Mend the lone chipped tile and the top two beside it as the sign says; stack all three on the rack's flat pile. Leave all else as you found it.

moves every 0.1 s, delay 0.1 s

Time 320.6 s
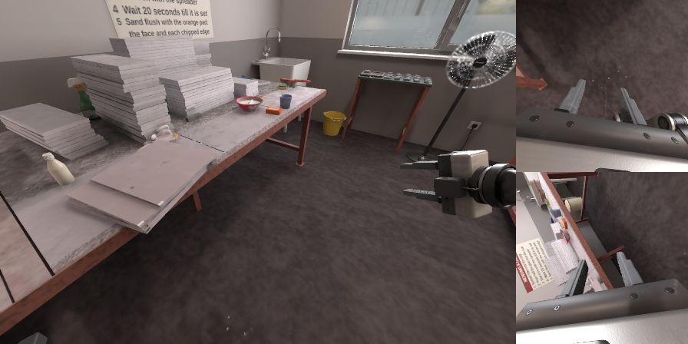C538 R584574339474555579517584448050e593598243 L419639270493587550599500514055e449600176 E482537

B539503581
B538503580
B537503578
B536502575
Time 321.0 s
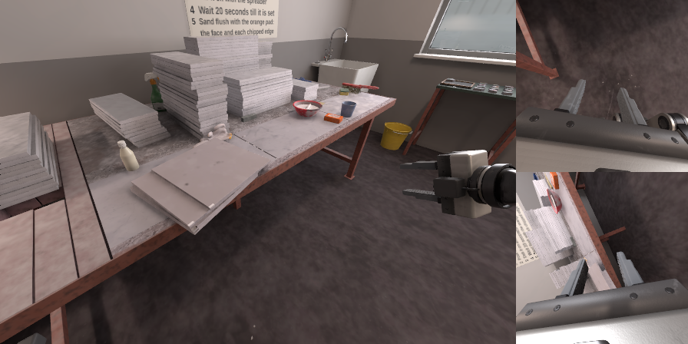C538 R584574339474555579517583448050e593598243 L419639270493587549599500514055e449600176 E482537

B534502571
B530502565
B527502558
R501499499 B524501550
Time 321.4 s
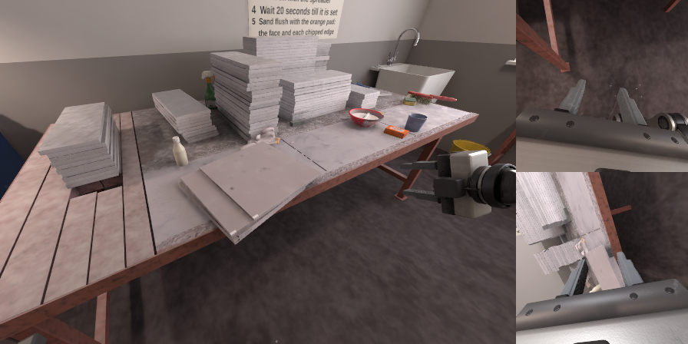C538 R584574339474555579517583448050e593598244 L419639270493587549599500514055e450600176 E482537

B520501541
R501500499 L501500501 B515500531
B510500521
R501500499 B505500510
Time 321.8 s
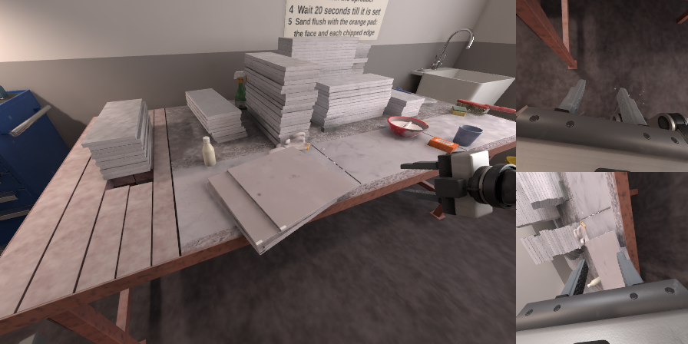C538 R584574338474555579517583448050e592598246 L419639270493587549599500514055e450600176 E482537

R501500499
hold
hold
hold
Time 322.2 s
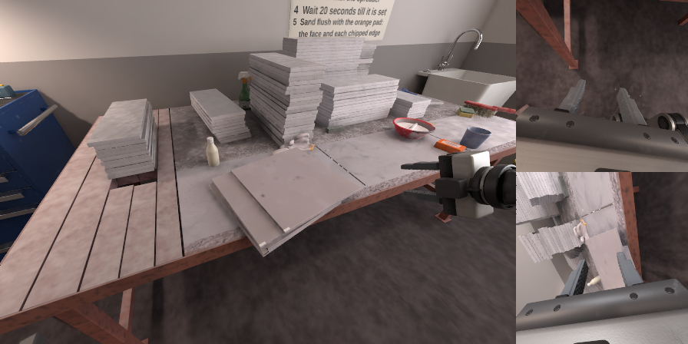C538 R585574338474555579517584448050e591598247 L419639270493587549599500514055e450600177 E482537

R497501503
R480504519500498500500
R461507536501496500500
R452508544501496501500
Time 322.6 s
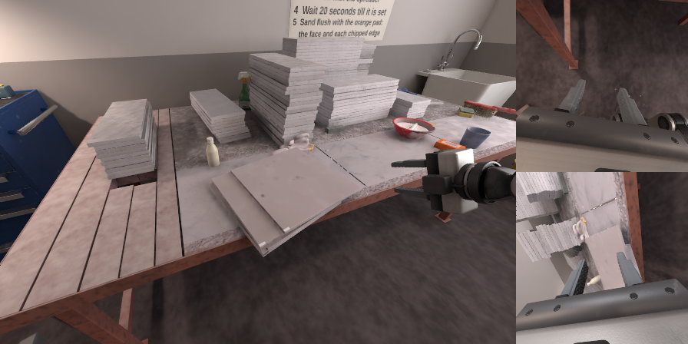C538 R579575344472555579518584448050e591598250 L419639270493587549599500514055e450600177 E482537

R451508545501496501500
R451508545501496500500
R450509545501496500500
R450509545502495501500
